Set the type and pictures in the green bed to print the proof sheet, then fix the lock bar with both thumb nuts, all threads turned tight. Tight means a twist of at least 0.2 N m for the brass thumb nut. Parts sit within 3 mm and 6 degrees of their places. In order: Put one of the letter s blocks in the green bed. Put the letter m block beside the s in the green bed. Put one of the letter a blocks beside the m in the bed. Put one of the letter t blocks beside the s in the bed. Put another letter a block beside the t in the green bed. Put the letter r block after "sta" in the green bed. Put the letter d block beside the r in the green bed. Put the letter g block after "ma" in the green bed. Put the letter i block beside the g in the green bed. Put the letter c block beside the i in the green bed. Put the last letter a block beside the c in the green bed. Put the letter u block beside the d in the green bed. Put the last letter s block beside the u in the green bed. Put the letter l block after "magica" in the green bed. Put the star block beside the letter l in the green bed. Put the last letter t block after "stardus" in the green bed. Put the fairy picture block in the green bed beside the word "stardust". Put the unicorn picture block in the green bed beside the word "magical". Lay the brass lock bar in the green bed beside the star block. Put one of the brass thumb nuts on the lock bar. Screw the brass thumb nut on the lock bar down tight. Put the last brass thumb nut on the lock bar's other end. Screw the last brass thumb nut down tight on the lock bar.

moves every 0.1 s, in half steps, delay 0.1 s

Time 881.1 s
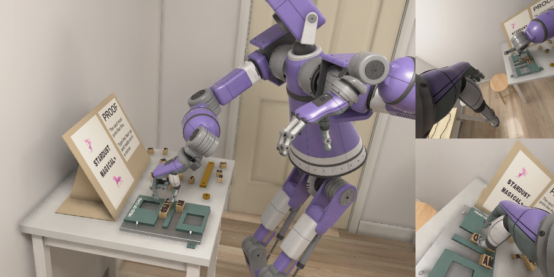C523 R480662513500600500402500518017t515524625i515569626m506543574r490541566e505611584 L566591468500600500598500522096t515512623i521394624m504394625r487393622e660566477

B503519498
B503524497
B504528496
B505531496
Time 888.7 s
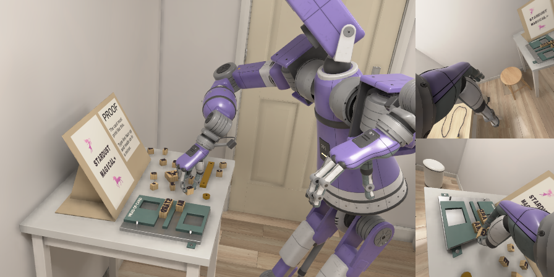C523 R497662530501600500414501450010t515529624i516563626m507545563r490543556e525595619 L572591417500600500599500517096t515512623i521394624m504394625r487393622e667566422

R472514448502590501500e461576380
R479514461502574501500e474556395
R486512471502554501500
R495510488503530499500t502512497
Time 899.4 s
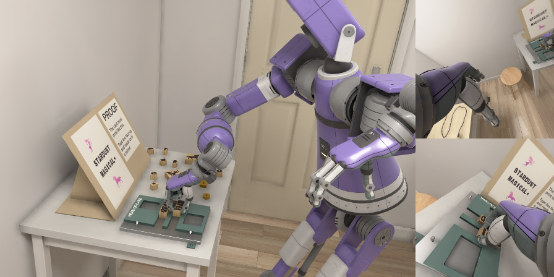C523 R490672515500600500401500514009t516530624i515564625m506544563r490542557e518617587 L572591417500600500599500517096t515512623i521394624m504394625r487393622e667566422

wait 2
Rt500511497m500501499r500501499
hold
Rt500509498i501491498
R500502500t500503499i500497499m500499501r500499500
Rt500499500i500501500r500499501
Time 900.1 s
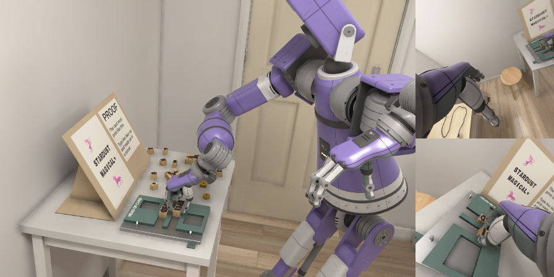C523 R490672515500600500401500514010t516530624i515564626m506545562r490543556e518617587 L572591417500600500599500517096t515512623i521394624m504394625r487393622e667566422

R502502501t500499500i500501500
R503498499t500498500i500502500
R503496499t500498500i500502500
R501490498t500498500i500502500
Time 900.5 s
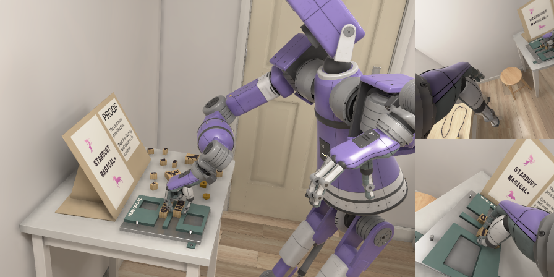C523 R491673515500600500401500514012t516528625i515566626m506544563r490542557e518617587 L572591417500600500599500517096t515512623i521394624m504394625r487393622e667566422

R500482500i500501500m500500503r500499502
R502476501500498500500t500498500i500501500m500500506r500499505
R516482504500484500500i500501500m500500506r500499505
R536490504500464500500t499499500m500500504r500499506e499480538
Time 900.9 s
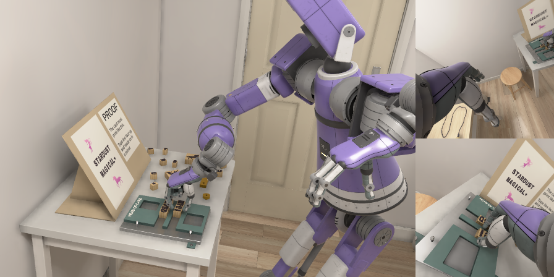C523 R491669515500600500401500514015t516526625i515568626m506544566r490541559e518617587 L572591417500600500599500517096t515512623i521394624m504394625r487393622e667566422

R562494511500436500500m500501503r500499505e506468563
R580492515500416500500m500500502e513458582
R589492519499404497500m500500502e520450590
R588492521499402497500m500500502e522446587
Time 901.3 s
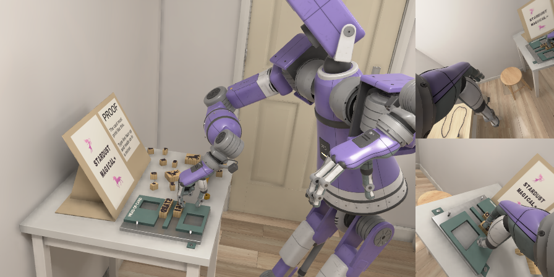C523 R502667517499600501404500473017t515525625i515569626m507544571r490540565e519611599 L572591417500600500599500517096t515512623i521394624m504394625r487393622e667566422

R583494526498404499500e523440579
R581496529498404499500m500500502
R575496533499404497500
R573496538501402498500
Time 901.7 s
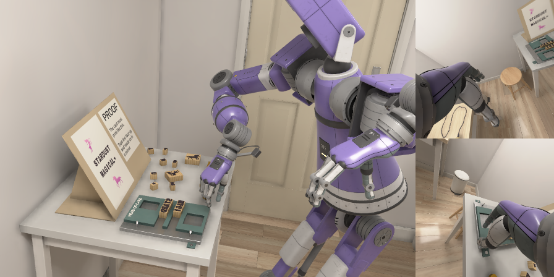C523 R520666522499600500444500417017t515525625i515569626m507544573r490540566e524599615 L572591417500600500599500517096t515512623i521394624m504394625r487393622e667566422

R562498542501408498500
R554500545499414497500e496440516
R544500546499420497500e487440505
R535498551499424497500
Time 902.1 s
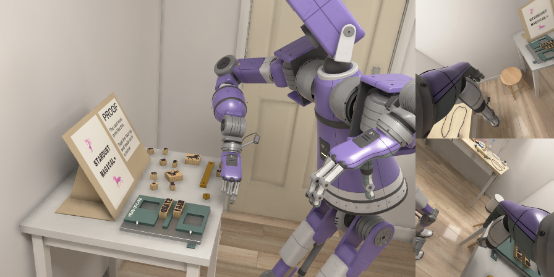C523 R534666530499600501506501400016t515525625i515569626m507544574r490540566e525587622 L573591417500600500599500517096t515512623i521394624m504394625r487393622e667566422

R529500554501426498500
R520500563501424498500e510486512
R515502572501424498500e520500519
R505502589501422498500
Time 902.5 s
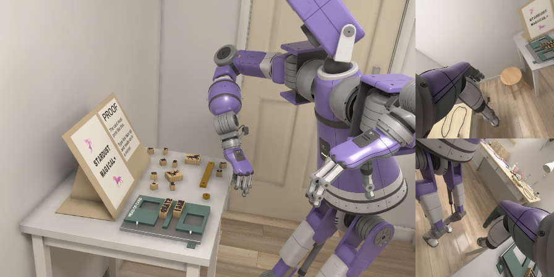C523 R540665542499600500557501418016t515525625i515569626m507544574r490540566e525580623 L572591417500600500599500517096t515512623i521394624m504394625r487393622e667566422

R488502610501420498500
R468504623501424498500
R453508622503438499500
R443510619503452499500
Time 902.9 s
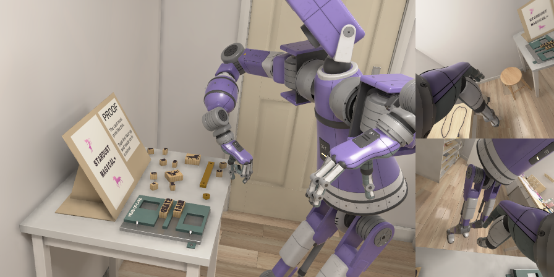C523 R538666563500600499591500459016t515525625i515569626m507544574r490540566e532578629 L572591417500600500599500517096t515512623i521394624m504394625r487393622e667566422

R440510607503466499500
R445508589503476499500
R457506564503486499500
R473504536502492501500
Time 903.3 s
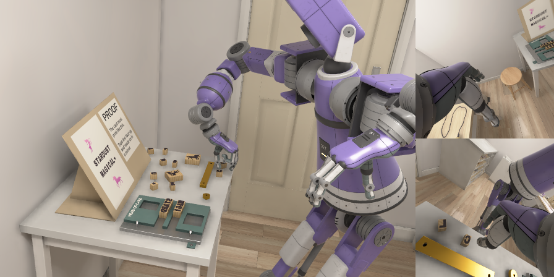C523 R527668585500600499599500485016t515525625i515569626m507544574r490540566e536577632 L572591417500600500599500517096t515512623i521394624m504394625r487393622e667566422

R488502516
hold
hold
hold
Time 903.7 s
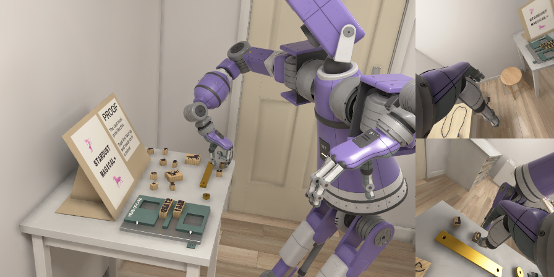C523 R524668590500600499599500489016t515525625i515569626m507544574r490540566e537577632 L572591417500600500599500517096t515512623i521394624m504394625r487393622e667566422

R497518501502502501500e485498490
R496534503e481500488
R496534503500502500500
R502526501t500503500i500496500
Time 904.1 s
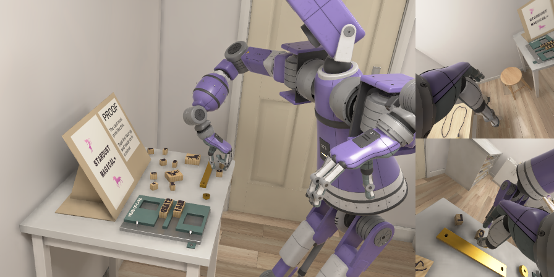C523 R523673590500600500599500488016t515525625i515569626m507544574r490540566e534577631 L572591417500600500599500517096t515512623i521394624m504394625r487393622e667566422

R500516500t500506500i500494500
R500508500i500494500
Rt500505500i500494500
Rt500503499i500495499
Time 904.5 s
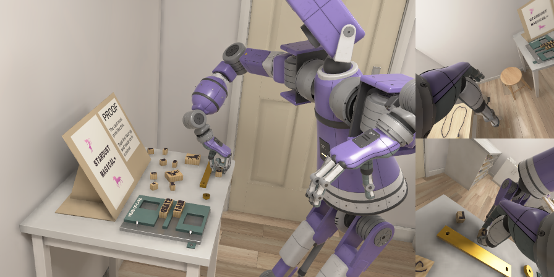C523 R523676590500600500599500487011t515529625i515565626m507544574r490540566e533578629 L572591417500600500599500517096t515512623i521394624m504394625r487393622e667566422

Rt500507498i501491497m500500498r500500498
Rt501512496i502487495m500500497r500500497
Ri502489496m500500497
R500492500t501514496i502488497m500500497r500500497
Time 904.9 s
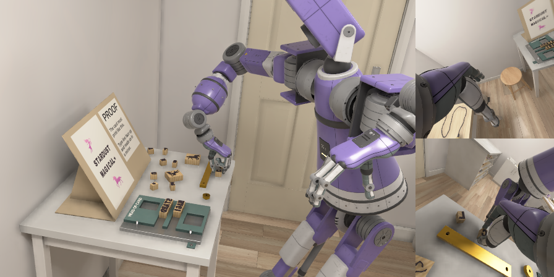C523 R523676590500600500599500487010t515529624i515563625m507544572r490540563e533578630 L572591417500600500599500517096t515512623i521394624m504394625r487393622e667566422

R500482500t501513497m500500497r500500497
R500468500m500500497
R502460496500502500500m500500497r500501497
R504466478500514500500
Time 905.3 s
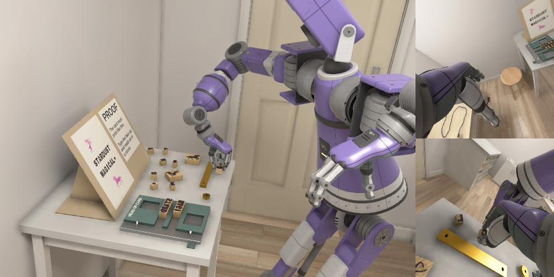C523 R523671590500600500599500487009t515529624i515563626m507544568r490540560e535577631 L572591417500600500599500517096t515512623i521394624m504394625r487393622e667566422

R508476453501528498500m500500497r500501497
R507480419500552500500
R509478393500572500500m500500497r500501498
R505480382500586500500
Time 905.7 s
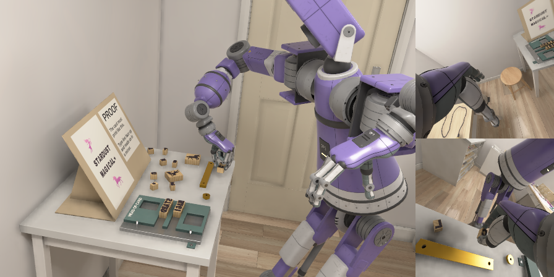C523 R525666578499600500592501462009t515529624i515563626m507544565r490541557e536577632 L572591417500600500599500517096t515512623i521394624m504394625r487393622e667566422

R498484383498592499500
R487488391497594501500
R481492399497592501500e485496490
R480494419497578501500e483496489
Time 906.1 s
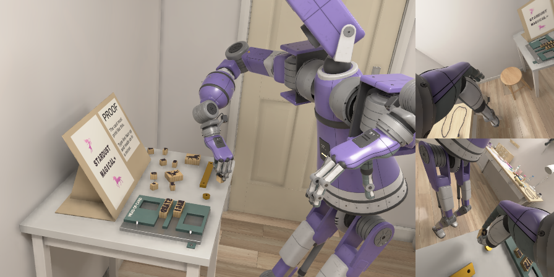C523 R523663554500600501549501413009t515529624i515563626m507544563r490542556e535577631 L572591417500600500599500517096t515512623i521394624m504394625r487393622e667566422

R478496436497566501500
R481498444497562501500
R478498446497560501500e487524487
R477498448499558502500e489538486
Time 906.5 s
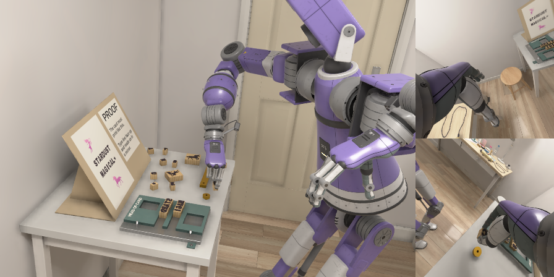C523 R519662541500600501504501400009t515529624i515563626m507544563r490542556e530577628 L572591417500600500599500517096t515512623i521394624m504394625r487393622e667566421

R474500449499560502500e490548484
R465498445499570502500e485560472
R456502440499582502500e470570452
R448502434499592502500
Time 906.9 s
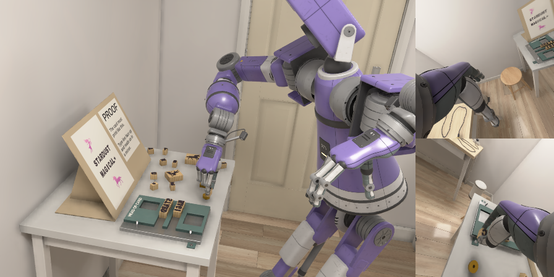C523 R513662530502600501459502409009t515529624i515563626m507544563r490542556e527587624 L573591417500600500599500517096t515512623i521394624m504394625r487393622e667566422

R444500434498596504500
R441504439500596504500
R439508443501594503500
R439512447501590503500e471562378
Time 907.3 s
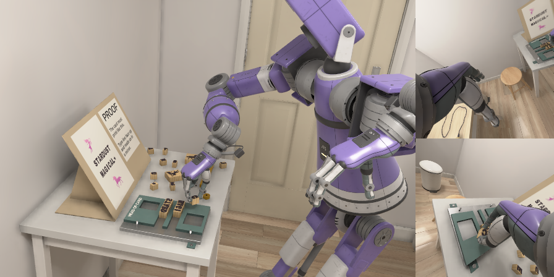C523 R502662517501600499411501455009t515529624i515563626m507544563r490542556e519603607 L572591417500600500599500517096t515512623i521394624m504394625r487393622e667566422

R443512454501584503500e472540381
R453510463503566504500e481524403
R466508474504548502500e491518428
R480506486502528501500
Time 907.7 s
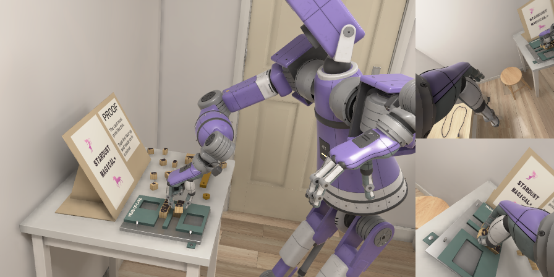C523 R491665508500600499400500507009t515529624i515563626m507544563r490542556e514612585 L572591417500600500599500517096t515512623i521394624m504394625r487393622e667566421

hold
hold
hold
R498512499500506500500
R496526498500512500500
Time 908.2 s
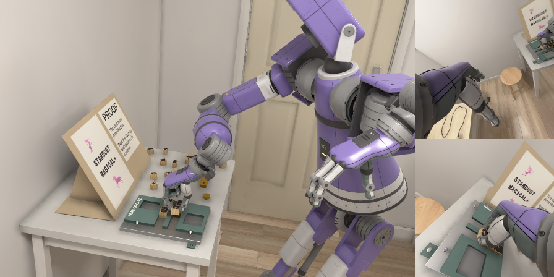C523 R489665507500600500401500515009t515529624i515563626m507544563r490542556e513613579 L572591417500600500599500517096t515512623i521394624m504394625r487393622e667566421

R499530497500510500500
R501524498
R500520500
R499516502
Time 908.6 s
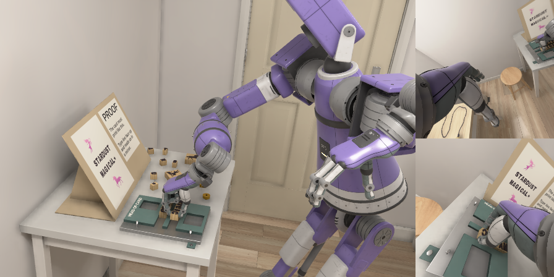C523 R489670507500600500402500520009t515529624i515563626m507544563r490542556e515616577 L572591417500600500599500517096t515512623i521394624m504394625r487393622e667566421

R500508500
hold
hold
hold
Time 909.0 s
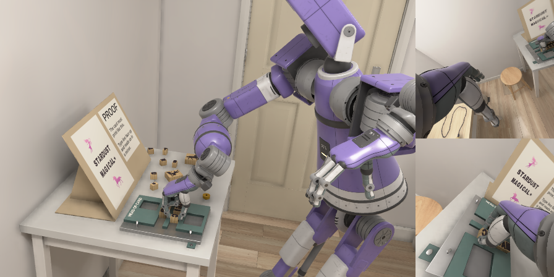C523 R489673507500600500402500520009t515529624i515563626m507544563r490542556e515617577 L572591417500600500599500517096t515512623i521394624m504394625r487393622e667566422

R500502500t501506498i501494498
Rt500499500i500499500
Ri500501500
R502498501t500499500i500502500
R502496501t500498500i500502500
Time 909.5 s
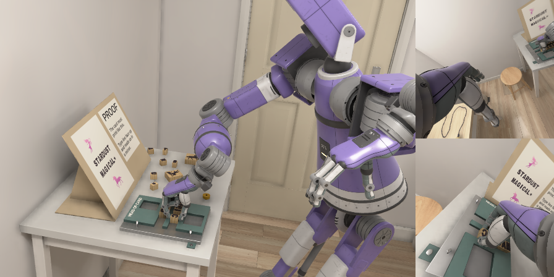C523 R489673507500600500402500520012t515527625i515565626m507544563r490542556e516617577 L572591417500600500599500517096t515512623i521394624m504394625r487393622e667566422

R500492500t500497500i500503500
R500482500t500496500i500504500m500500502r500499504
R500476504500502500500t500499500i499502500m500500506r500499505
R498480521500504500500t500497500i499504500r500499505e495488520
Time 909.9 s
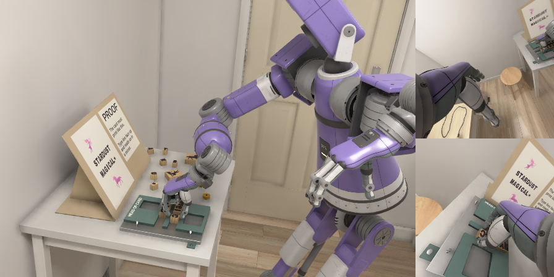C523 R489670507500600500402500520017t515524625i515568626m507544564r490541558e515617577 L572591417500600500599500517096t515512623i521394624m504394625r487393622e667566422

R497490547499508502500m499500506r500499505e499486542
R496492585497512501500m499501503r500499505e509482576
R493492613496516500500m500500502e519476601
R490492627497516501500m500500502e527468612
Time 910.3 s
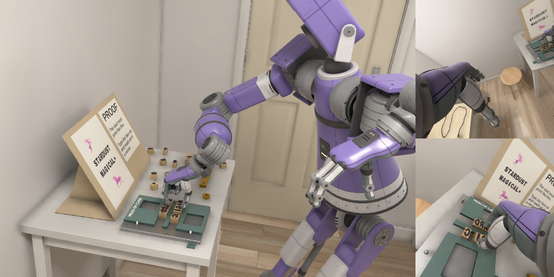C523 R488667519499600498404500527021t515522625i515572626m506544571r490540565e515614586 L572591417500600500599500517096t515512623i521394624m504394625r487393622e667566422

R490494624497516501500e533460608
R485492624498514499500m500500502e539450602
R483494623498512499500m500500502e544444596
R481494624500510500500e547440590
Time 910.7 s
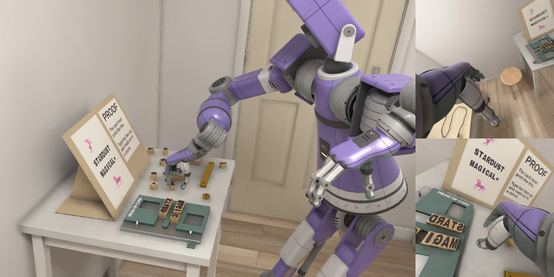C523 R486666545499600496407500537021t515522625i514572626m506544573r490540566e522606609 L572591417500600500599500517096t515512623i521394624m504394625r487393622e667566422

R479496623500510500500e548436579
R475496622500508500500e548432569
R472496620502506501500
R468498623503502499500
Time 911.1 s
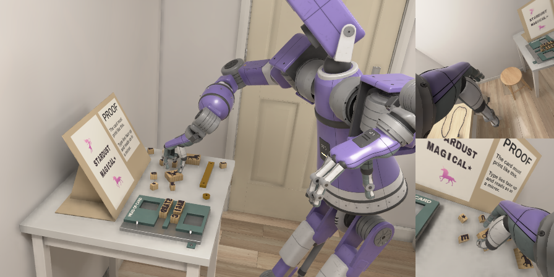C523 R481665571498600496410500543021t515522625i514572626m506544574r490540566e532592626 L573591417500600500599500517096t515512623i521394624m504394625r487393622e667566422

R465498624503498499500
R461498619503494499500
R456498616503490499500
R450498614505482498500
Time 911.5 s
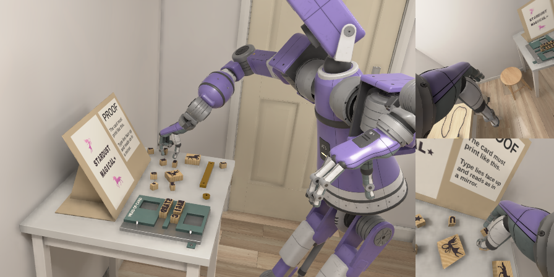C523 R474665597499600498409500541021t515522625i514572626m506544574r490540566e542580635 L573591417500600500599500517096t515512623i521394624m504394625r487393622e667566422

R446500609505474498500
R447502594504466500500
R453504573503460499500
R456504561503456499500
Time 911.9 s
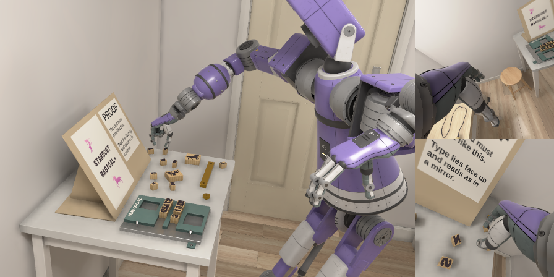C523 R463665618501600501402501521021t515522625i514572626m506544574r490540566e545576637 L572591417500600500599500517096t515512623i521394624m504394625r487393622e667566422

R464504540502458501500
R473506522499460502500
R481510511499464502500
R481510511499464502500
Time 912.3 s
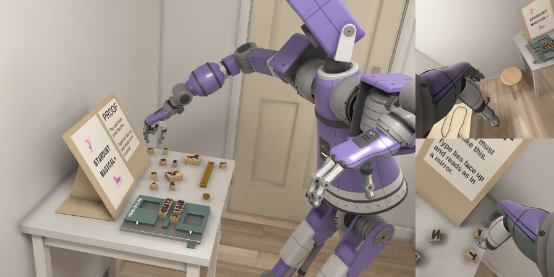C523 R456666625501600501400501492021t515522625i514572626m506544574r490540566e543578636 L572591417500600500599500517096t515512623i521394624m504394625r487393622e667566422

R484510505498464499500
R488508501498466499500
R495508497497474501500
R499504497
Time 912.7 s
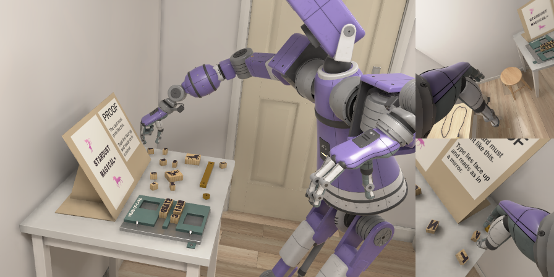C523 R453668626501600500405501469021t515522625i514572626m506544574r490540566e540583633 L572591417500600500599500517096t515512623i521394624m504394625r487393622e667566422

hold
hold
R500502500
R500518500
R502532501
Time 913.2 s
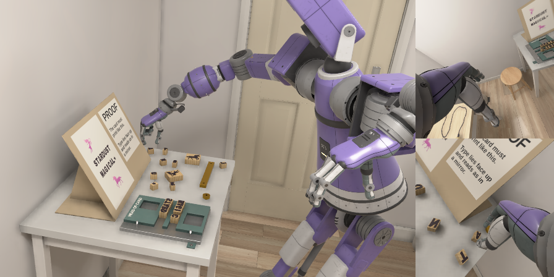C523 R453668626500600500406500466021t515522625i514572626m506544574r490540566e539584633 L572591417500600500599500517096t515512623i521394624m504394625r487393622e667566422

R502534501
R501526503t500503500i500494499
R500516500t501506500i501492499
R500508500
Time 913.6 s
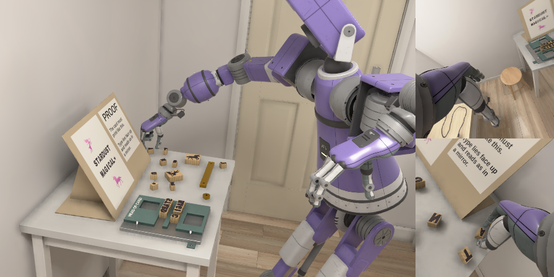C523 R453675626500600500406500466020t515522625i515571626m506544574r490540566e538588631 L572591417500600500599500517096t515512623i521394624m504394625r487393622e667566422

R500504500t500505500i500495500
Rt500505500i500496500
Rt500501500i500499500
Rt500505498i501496498m500500499r500500499
